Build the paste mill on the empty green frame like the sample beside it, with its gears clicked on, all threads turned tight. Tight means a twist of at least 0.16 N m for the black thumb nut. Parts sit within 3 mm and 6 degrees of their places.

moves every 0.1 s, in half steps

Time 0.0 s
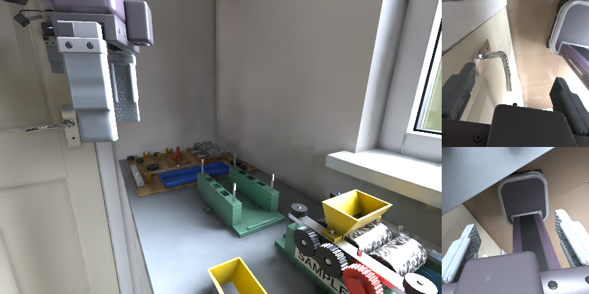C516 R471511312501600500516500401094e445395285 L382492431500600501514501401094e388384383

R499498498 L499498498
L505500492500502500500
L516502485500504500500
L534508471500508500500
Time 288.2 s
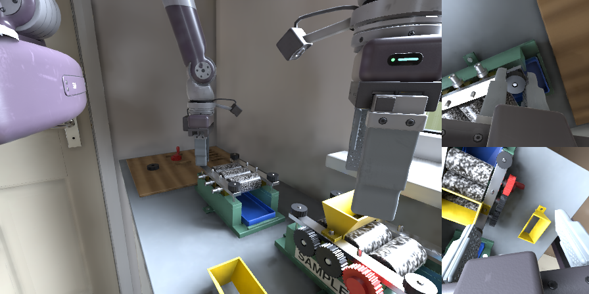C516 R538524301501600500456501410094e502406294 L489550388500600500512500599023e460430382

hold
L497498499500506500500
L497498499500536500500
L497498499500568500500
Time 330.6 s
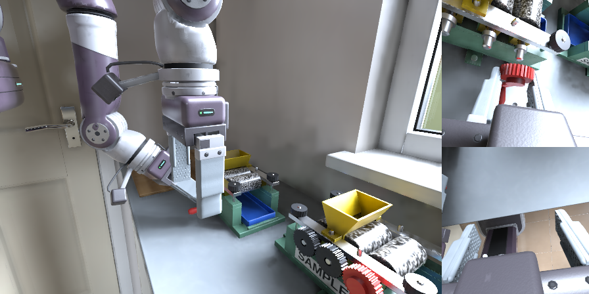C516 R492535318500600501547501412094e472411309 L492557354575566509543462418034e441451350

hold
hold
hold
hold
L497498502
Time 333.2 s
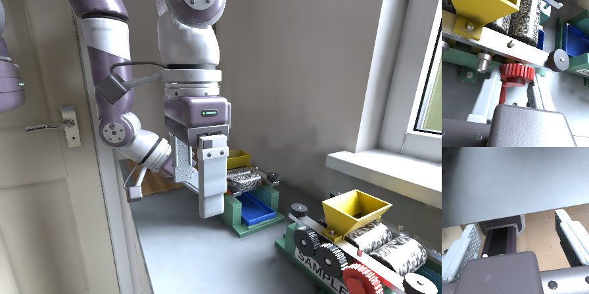C516 R492536318500600501547501412094e472412309 L498557357576565509543462418034e442452354

L493496500500498500510
hold
hold
hold
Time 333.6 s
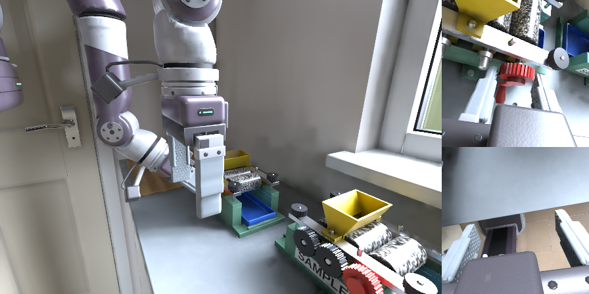C516 R491535318500600501547501412094e472411309 L497557357575565509543462418044e442452354

L496500501
L485498495
L473498489
L462498496498496504500
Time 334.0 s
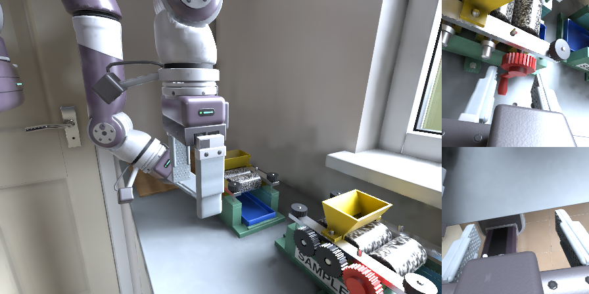C516 R491535318500600501547501412094e472411309 L493557355575565510544462418044e441451352

L454500511497490509500
L455502530497484517500
L461504547495478522500
L466504554494474523500
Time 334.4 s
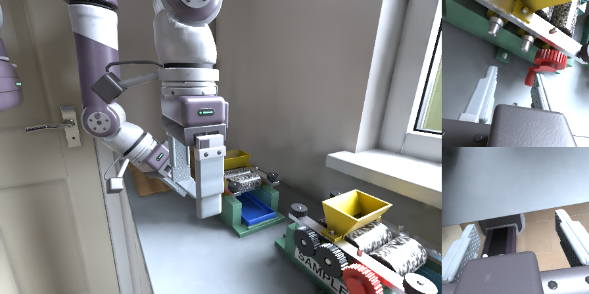C516 R491535318500600501547501412094e472412309 L484558363564575517559466427044e440447354

L467502552491472523500
L465502552490472521500
L465500549489472519500
L466500546489472519500
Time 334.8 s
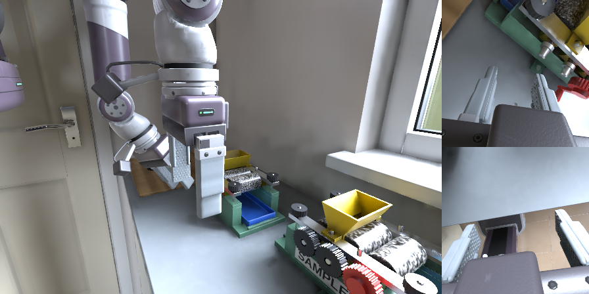C516 R491535318500600501547501412094e472411309 L477559374547586521578471444044e441441361

L467502545488474518509
L467502545486472519500
L467500545485472517500
L467500545484472515500
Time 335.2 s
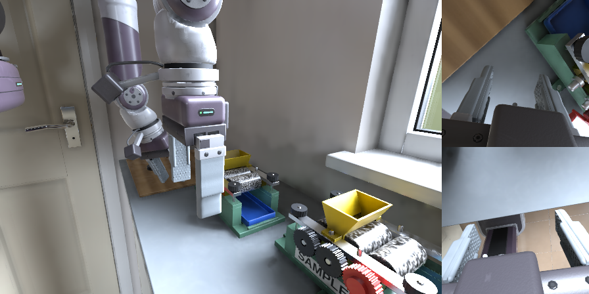C516 R491535318500600501547501412094e472411309 L470559384531593519591477465053e441438371

L468502542483472514500
L470500541482474512500
L468500542480474513500
L469500540479472511500
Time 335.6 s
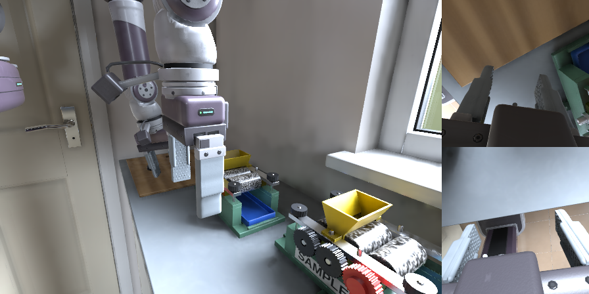C516 R491535318500600501547501412094e472411309 L465560392520597511597482484053e439436383

L473500539479472509500
Re501500502 L470500541479472509500e434518538
Re502500503 L467500541480474506500e435522536
Re502500503 L467500541479474504500e454518540
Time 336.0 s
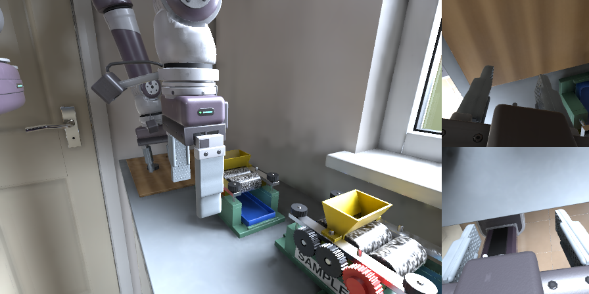C516 R491535318500600501547501412094e472411309 L458560402513599497599488510053e426439391

Re504500502 L472500537476474504500e470514546
Re504500502 L475500538476472504500e475514545
L475498538477472501500e476512547
Re501502502 L476498537477474498500e473514546
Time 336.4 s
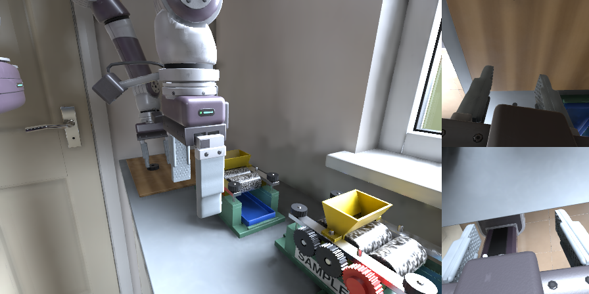C516 R491535318500600501547501412094e472411309 L453560411514597481594493532053e420442402

L476498537479474497500
L475498538478474495500
L476496540477474494500
L479496540477474494500
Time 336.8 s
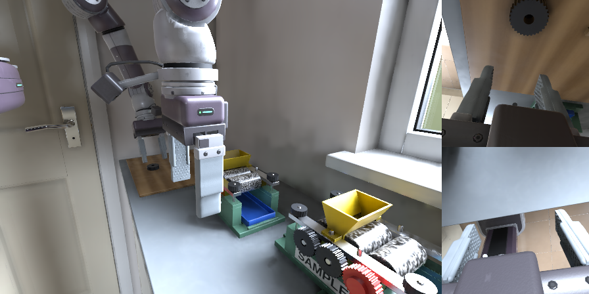C516 R491535318500600501547501412094e472411309 L448559420523592468586497551053e413446412

L479498540478474493500
L479498540479476490500
L479498538481476489500
L486502526487482492500
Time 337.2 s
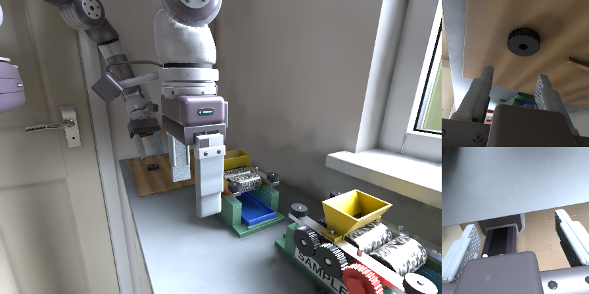C516 R491535318500600501547501412094e472411309 L443559429536584459575500566053e405451421

L492508513492490495500
L496506505
hold
hold
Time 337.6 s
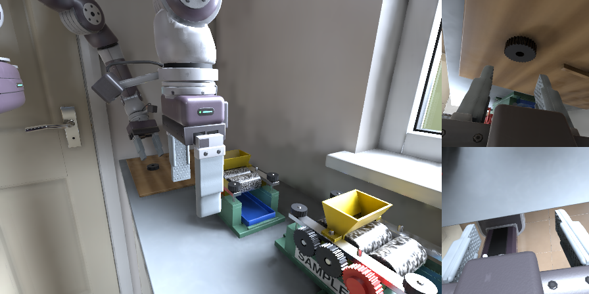C516 R491535318500600501547501412094e472411309 L443561430538582458573501568053e403454424

hold
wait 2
L499498496
hold
hold
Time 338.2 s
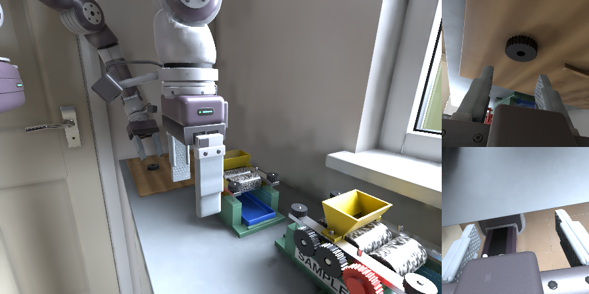C516 R491535318500600501547501412094e472411309 L443561430538582458573500568053e403454423

hold
L502506499
L503516498
L503526498
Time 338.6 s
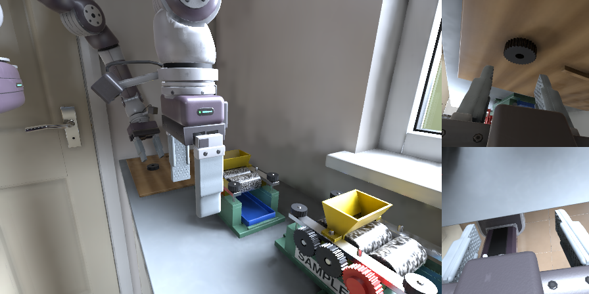C516 R491535318500600501547501412094e472411309 L443562430538582458573500568053e404455424

L501534497
L499530498
L499520498
hold
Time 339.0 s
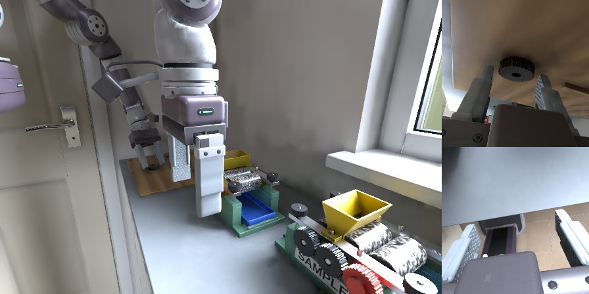C516 R491535318500600501547501412094e472411309 L444569430538582458573501568053e404461425

L499500498
hold
L499498498500500500460
L499498498500500500460
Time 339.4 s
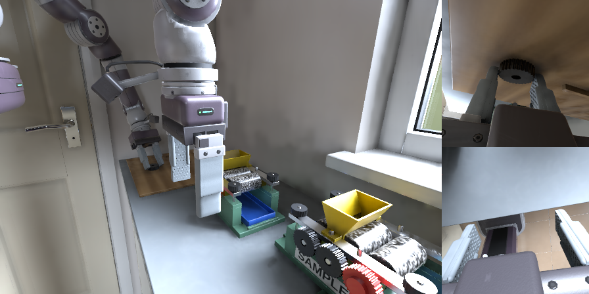C516 R491535318500600501547501412094e472411309 L444569430538582458573501568037e405461425

L497498499500500500460
L499498498500500500490
L499498498500500500490
L499498498502500499490
hold
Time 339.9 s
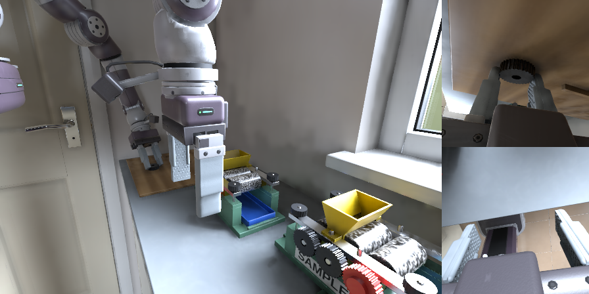C516 R491535318500600501547501412094e472411309 L444569430539582459573500568037e404461425

hold
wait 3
L499486498
L499474496
L503472486508508505500
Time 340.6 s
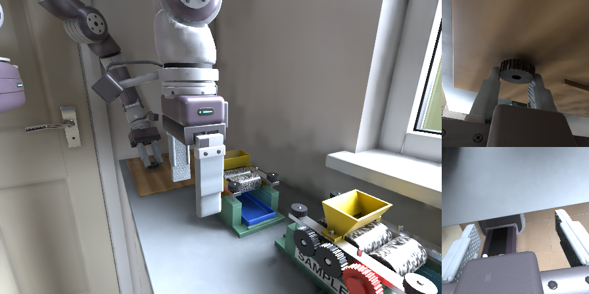C516 R491535318500600501547501412094e472411309 L444567430539583459573500568037e404459424

L510478475517516511500
L512488468522520512500
L513494465525522512500
L513498465527522511500
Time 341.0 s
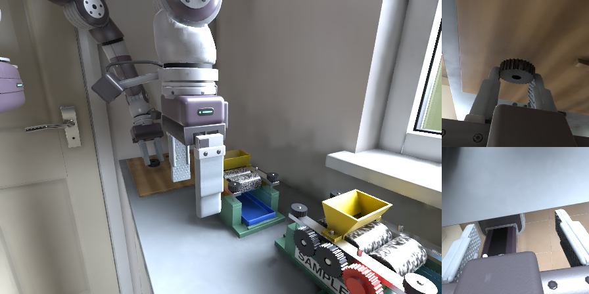C516 R491535318500600501547501412094e472411309 L446564424526591468582497557037e411451416

L513498465527522509500
L514498467526524507500
L515496469525524505500
L515496469527524504500
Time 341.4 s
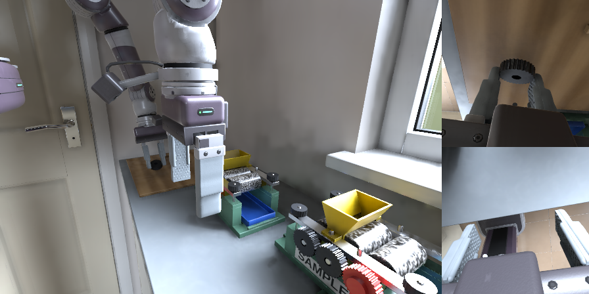C516 R491535318500600501547501412094e472411309 L450564416516597484591492541037e417445407

L515498469527524504500
L516496470527524501500
L516496470526524500500
L518496469525526498500
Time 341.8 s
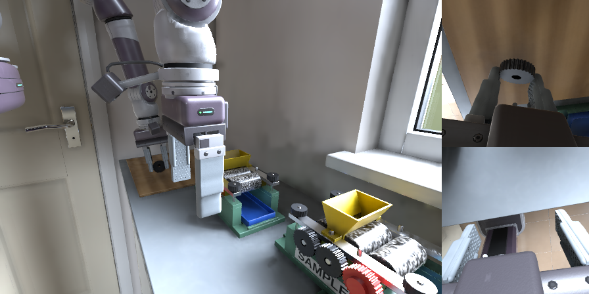C516 R491535318500600501547501412094e472411309 L454564410513599502597487521037e425441397

L520496468524526496500
L520496468524526494500
Re498500501 L518496469524526494500e546498458
L516494470524526494500
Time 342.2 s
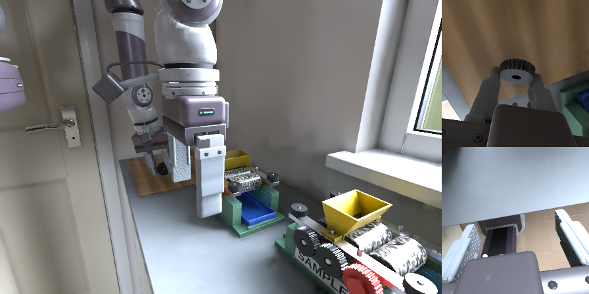C516 R492535318500600501547501412094e472411309 L459563403518597517598482498037e438439390

L516494470523526492500
L521494470522526490500
L522494469521526489500
L522494469520528487500
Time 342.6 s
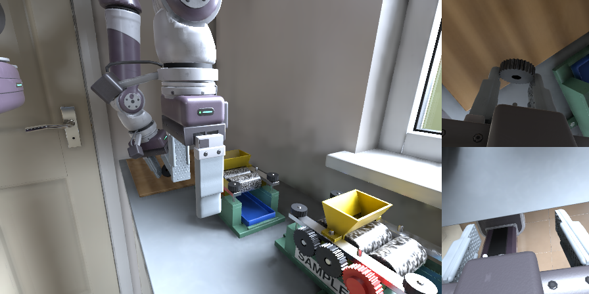C516 R491535318500600501547501412094e472411309 L463562396530591529594477475037e441441378

L521494467519528485500
L521494467519528485500
L521492467518528484500
L520494465515526483500
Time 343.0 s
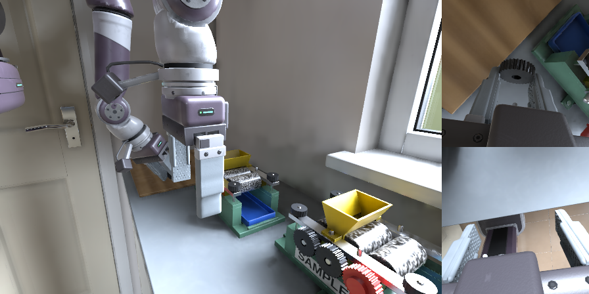C516 R491535318500600501547501412094e472411309 L468561389546582534584473452037e442445369

L522494464515526483500
L522494464514528481500
L522492464513528480500
L522492464513528480500
